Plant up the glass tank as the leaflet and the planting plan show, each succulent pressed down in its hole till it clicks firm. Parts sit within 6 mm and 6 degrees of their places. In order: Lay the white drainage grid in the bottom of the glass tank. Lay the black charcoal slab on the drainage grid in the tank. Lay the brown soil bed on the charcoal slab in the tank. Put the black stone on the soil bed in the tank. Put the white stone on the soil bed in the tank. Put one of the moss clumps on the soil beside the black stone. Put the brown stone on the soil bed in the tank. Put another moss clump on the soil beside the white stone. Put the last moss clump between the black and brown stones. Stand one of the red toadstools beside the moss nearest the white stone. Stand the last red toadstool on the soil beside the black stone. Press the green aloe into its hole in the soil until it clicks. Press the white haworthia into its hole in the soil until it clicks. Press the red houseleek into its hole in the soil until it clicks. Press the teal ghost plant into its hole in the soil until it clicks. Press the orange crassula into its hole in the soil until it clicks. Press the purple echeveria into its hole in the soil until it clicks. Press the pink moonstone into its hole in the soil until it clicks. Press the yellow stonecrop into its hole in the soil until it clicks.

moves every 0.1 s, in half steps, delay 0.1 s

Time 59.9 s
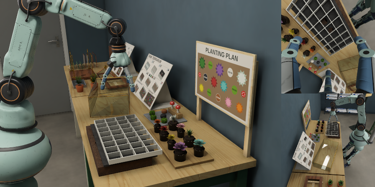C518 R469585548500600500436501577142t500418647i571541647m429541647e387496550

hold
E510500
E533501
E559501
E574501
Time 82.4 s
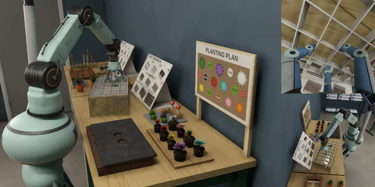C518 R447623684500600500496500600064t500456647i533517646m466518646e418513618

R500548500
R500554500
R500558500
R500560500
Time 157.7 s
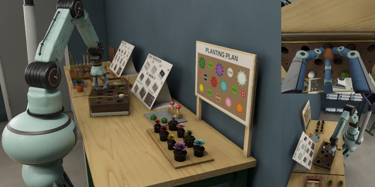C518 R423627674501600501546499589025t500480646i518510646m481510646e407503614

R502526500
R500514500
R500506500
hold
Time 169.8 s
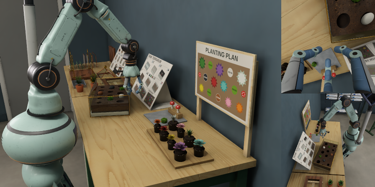C518 R479617620500600501560499580038t500473647i523513647m477513647e426495584

R583518440t500499500
R582520442
R582524442
R580528444
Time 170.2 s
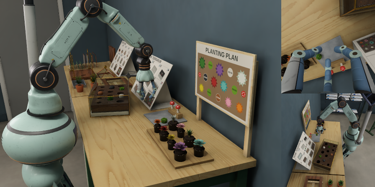C518 R498620607500600500560500580038t500473647i523513647m477513647e437501580

R578534446
R571540449
R564544454
R544544469
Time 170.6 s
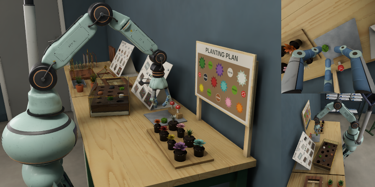C518 R514628596500600500560500580038t500472647i523513647m477513647e448510577

R525538482
R509522493
hold
hold
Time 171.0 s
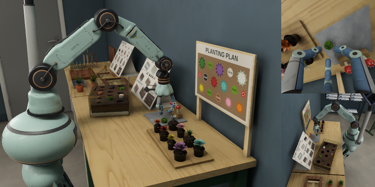C518 R519635592500600500560500580038t500472647i523513647m477513647e455517575

R500500500
R500504500
R500520502
R501536504
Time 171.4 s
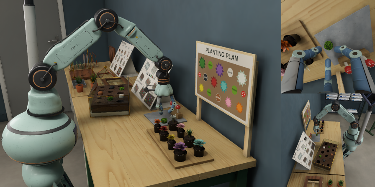C518 R519635592501600500560500580038t500472647i523513647m477513647e455517575

R502542502
R500540500
R500536500
R500532500
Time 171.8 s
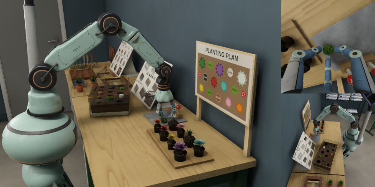C518 R519644593501600500560500580038t500472647i523513647m477513647e458522576

R500518500
hold
hold
Rt500506500i494497500m505497500
Rt500504499i498499499m502499499
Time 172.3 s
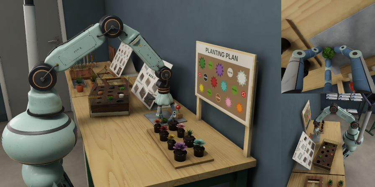C518 R519647593501600500560500580038t500472647i523513647m477513647e459524577

Rt500505499i493496498m507496498
Rt500501500i499499500m501500500
Rt500503499i495497498m505497498
Rt500507498i491495497m508495497
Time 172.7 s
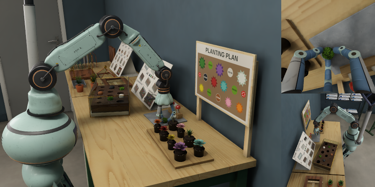C518 R519647593501600500560500580031t500476646i520512646m480512646e459524577

Rt500509497i488493495m511493495
Rt500509497
hold
hold
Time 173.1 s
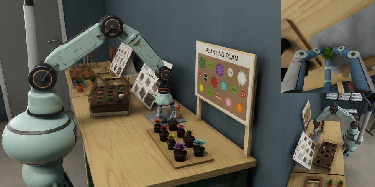C518 R519647593501600500560500580029t500477646i519511646m481511646e459524577

R500478502
R497454504500498500500
R483434516
R471428530500498500500
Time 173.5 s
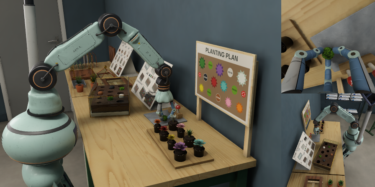C518 R519642593501600500559499581029t500477646i519511646m481511646e457521576

R456428548
R446438558500496502500
R439450565500496502500
R436458571500496502500
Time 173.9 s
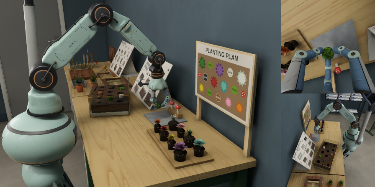C518 R510628602501600500558499582029t500477646i519511646m481511646e447510579

R433464574
R431468574500498500500
R431474574502496500500
R429478576502496502500
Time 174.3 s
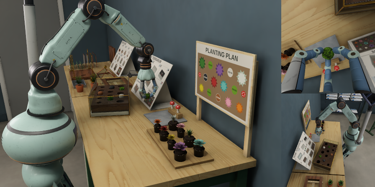C518 R495619618501600499556500583029t500477646i519511646m481511646e436503585

R429480576
R429482576500498502500
R427486575500496502500
R429488576502496500500
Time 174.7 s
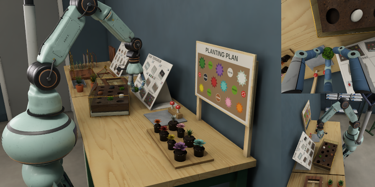C518 R480615634501600500554500584029t500477646i519511646m481511646e428499590

R429490578502496500500
R429492576
R429496576500496502500
R429498576
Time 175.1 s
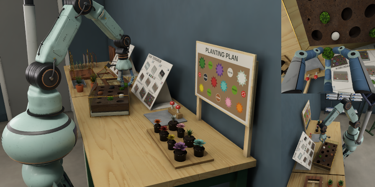C518 R464613650501600500552499585029t500477646i519511646m481511646e421498597

R429500578502498500500
R429502576502496500500
R427506577
R427510577502496502500
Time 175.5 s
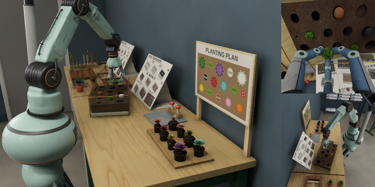C518 R448613667501600500550499587028t500477646i519511646m481511646e415500605

R429516576
R431520574502498500500
R434530570500496500500
R441538561
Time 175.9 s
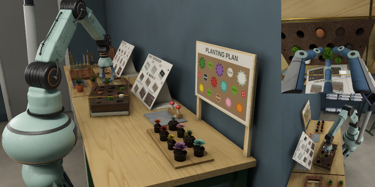C518 R433616683501600500548500588028t500477646i519511646m481511646e409506615

R461544542502498500500
R480540521
R493522507
R498506502
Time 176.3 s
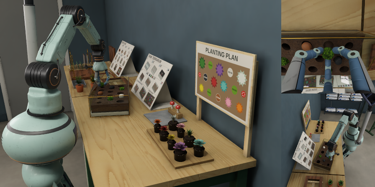C518 R424624693501600500546500589028t500477646i519511646m481511646e406513624

hold
Rt500508496i490495495m509494496
R500502500
R500516500
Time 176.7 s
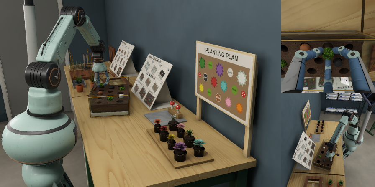C518 R423625693501600501546499589028t500478646i519511646m481511646e406513624

R500530498
R500532498
R500526500
R500514500
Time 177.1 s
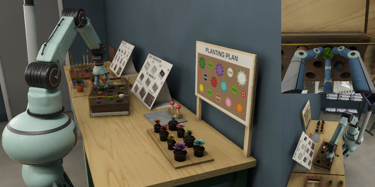C518 R423631693501600500546499589028t500477646i519511646m481511646e407516626

hold
R500500500
hold
Rt500506498i493496497m507495497
Rt500502499i497499499m502498499
Rt500499500i501501500m499501500
Rt500497500i502501500m498501500
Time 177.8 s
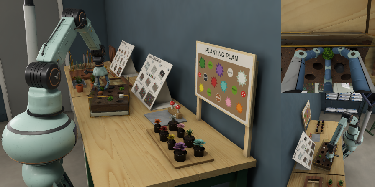C518 R423632693501600501546499589029t500477646i519511646m480511646e407517627

Rt500498500i502501500
hold
Ri502501500m499501500
hold
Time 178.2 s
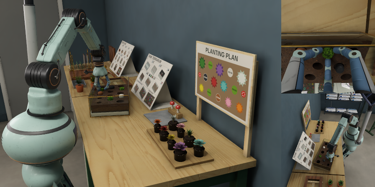C518 R423632693501600501546499589033t500475646i521512646m479512646e407517627

Rt500499500m498501500
Rm499501500
Ri501501500
R500496500
R500478500
R505458497
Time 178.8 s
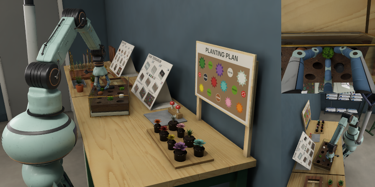C518 R423631693501600500546499589037t500474646i523513646m477513646e407516627

R523448485
R545448473500502502500
R565456460500504502500
R579466450
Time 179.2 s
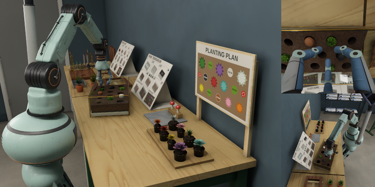C518 R430620689500600501547499588037t500474646i523514646m477513646e408511621

R584474447498502500500
R584478447498504500500
R586482445
R588484445500504498500m501500500
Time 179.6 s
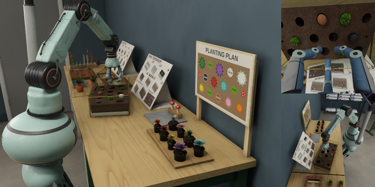C518 R448615678500600501549500587037t500474646i523514646m477513646e415506613

R588486445500504498500t500503499i495497498m505497498
R588488445498504500500t500499500i500500501m500500501
R588492445498504500500t500502500i496498499m504498499
R588496445t500498501i502501501m497502501
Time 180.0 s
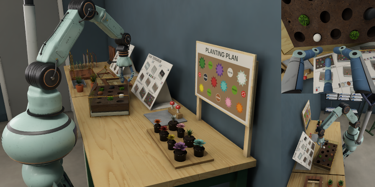C518 R467612666500600500552500586034t500474646i522513646m479512646e423505606

R588496445500502498500t500499501
R586496445500504498500
R588498443
R588502443498504500500
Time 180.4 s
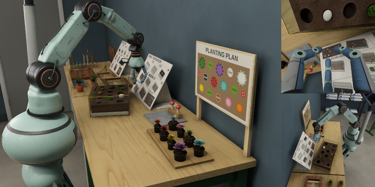C518 R486611654500600501554499584037t500473647i522513646m477513646e431507601

R588504445498504500500
R588506445500504498500
R586510445500504498500
R586514445
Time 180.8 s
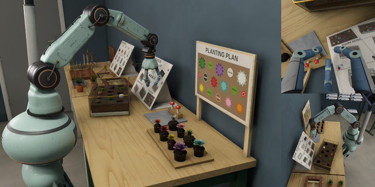C518 R505612642500600500556500583037t500473647i523513646m477513646e441512596

R586518445498502500500
R586522447500504500500
R579532450500504498500
R570542455
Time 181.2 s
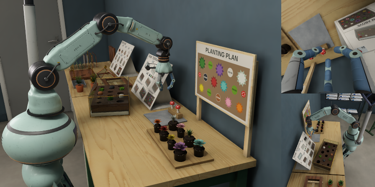C518 R524616630500600500558500581037t500473647i523513646m477513646e452522592

R547544471500502498500
R525540484
R509522495498502498500
R502508500
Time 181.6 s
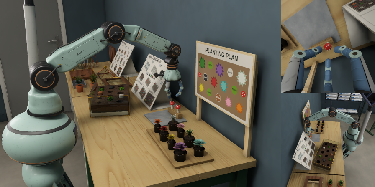C518 R533625624500600500559500581037t500473647i523513646m477514646e459532590

hold
hold
R498520500
R498542498
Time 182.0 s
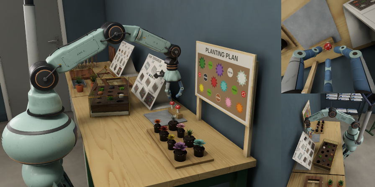C518 R533625625501600500559500581037t500473647i523513646m477514646e459533591

R498550498
R500542500
R500524500
hold
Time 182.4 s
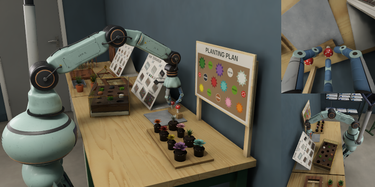C518 R533635624501600499559500581037t500473647i523513646m477514646e461537591

hold
R500500500t500505500i496498500m504498500
hold
Rt500505500i496498500m504498500
Rt500505500i496498500m504497500
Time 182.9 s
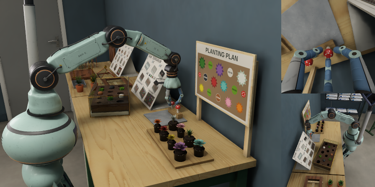C518 R533635624501600500559500581032t500477647i521512646m479512646e461537591

Rt500505500i496498500m504497500
Ri496498500
Rt500503498i497498498m503498498
Rt500506497i493495496m507496496
Rt500508495i490493494m511494494
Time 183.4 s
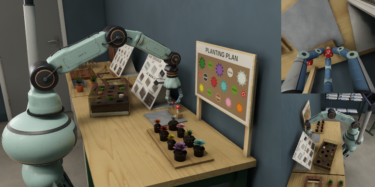C518 R533635624501600500559500581025t500481647i518511647m482510647e461537591

Rt500508496i490494495m510494495
hold
Rt500507497
hold
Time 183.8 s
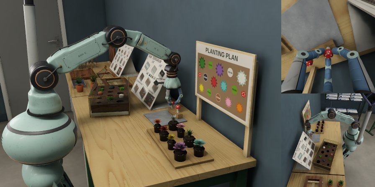C518 R533635624501600500559500581023t500481646i517510646m483510646e461537591

R500496500
R500478500
R498458502
R486446502500502500500
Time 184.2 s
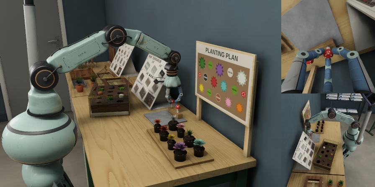C518 R533632624501600500559500581023t500481646i517510646m483510646e461536591

R467440503500504500500
R442438505500508500500
R420440507498510500500
R407448509498510500500
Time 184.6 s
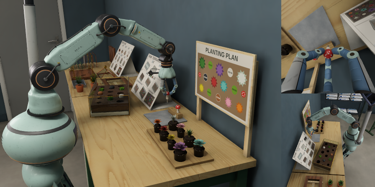C518 R524620625502600500563499578023t500481646i517510646m483510646e454524590

R401454510498508500500
R401460510498508502500
R401464510498510502500
R397468510498510502500
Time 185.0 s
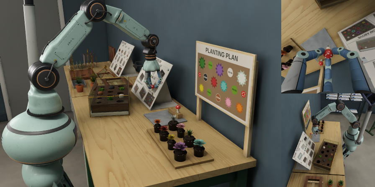C518 R502610627502600498568500574023t500481646i517510646m483510646e440507588

R395470511498510502500
R395476511498510502500
R397482512498510502500
R395488509498508502500
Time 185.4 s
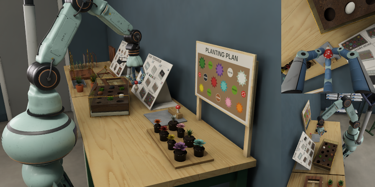C518 R480604629503600497573500568023t500481646i517510646m483510646e424495586

R393494511498508502500
R393504511498510500500
R397518512498510502500
R409540510498510502500
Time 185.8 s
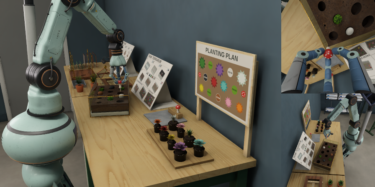C518 R457604631504600495577500563023t500481646i517510646m483510646e412489583

R428556509498508502500
R457558505500506502500
R479548503500506502500
R494528501
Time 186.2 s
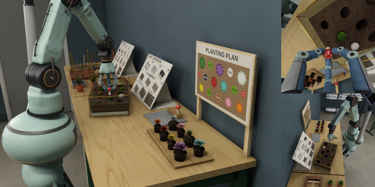C518 R444616632503600494581502559023t500481646i517510646m483510646e410489587

hold
hold
hold
R500502500
R500506500502500498500
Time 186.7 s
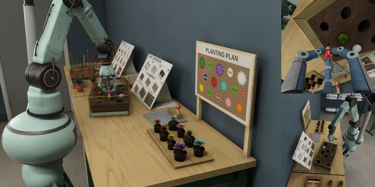C518 R443618632502600494581502558023t500481646i517510646m483510646e411490589

R498510498503500496500
R498512498
R500512498
R502512500
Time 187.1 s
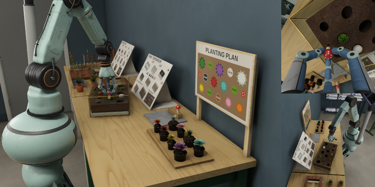C518 R443620632504600495581500558023t500481646i517510646m483510646e411491589

R500512500
R498512500
R500510500
R500510500
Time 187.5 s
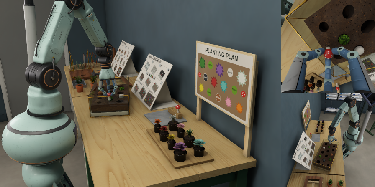C518 R443623632504600495581500558023t500481646i517510646m483510646e412492591

R500512500
R500512500
R500512500
R500510500
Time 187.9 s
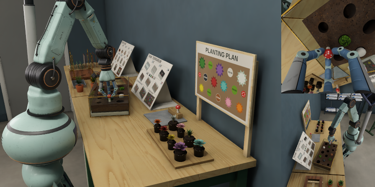C518 R443625632504600495581500558023t500481646i517510646m483510646e413493592

R500510500
R500508500
hold
R500502500
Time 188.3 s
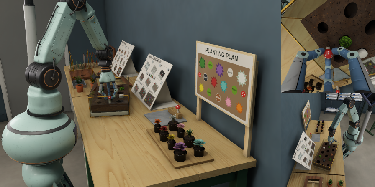C518 R443627632504600495581500558023t500481646i517510646m483510646e414494594

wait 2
Rt500504499i495497498m506497498
Rt500501500i499500500m501500500
Rt500498500i502501500m498501500
Rt500496500i503502500m497502500
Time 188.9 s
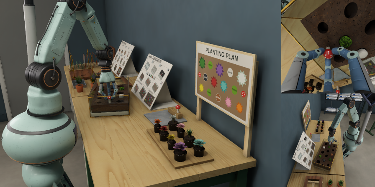C518 R443627632504600495581500558024t500481646i517510646m482510646e414494594

hold
Rm498501500
Rt500498500i502501500
Rt500498500
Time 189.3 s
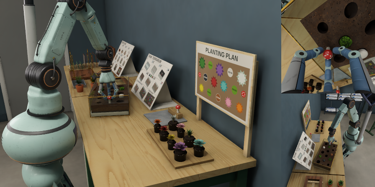C518 R443627632504600495581500558030t500477646i520512646m480512646e415494594

Rm499501500
Ri501500500
Ri501500500
Ri501500501
hold
R500490500
R500470500
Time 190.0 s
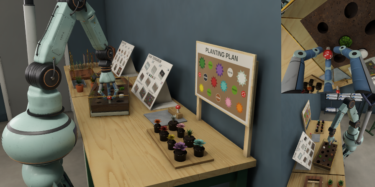C518 R443627632504600495581500558034t500475646i522513647m478513646e415494594

R512454498500504500500
R534454491500510500500
R559464483502516500500
R582476479502522500500
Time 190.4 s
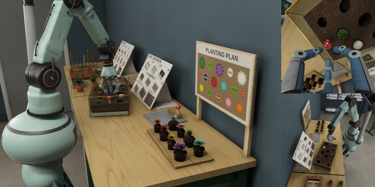C518 R448618631504600495584500554034t500475646i522513647m478513646e412491589

R597486477502524500500
R601494474500524500500
R599498474500524500500
R599500476500524500500
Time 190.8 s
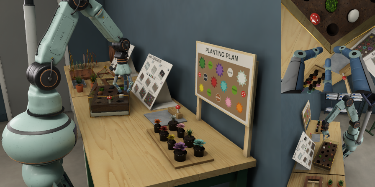C518 R469615626502600496592500538034t500475646i522513647m478513646e420493586

R601504474502524500500
R600506474502524498500
R597508475502524498500
R599508476500524498500
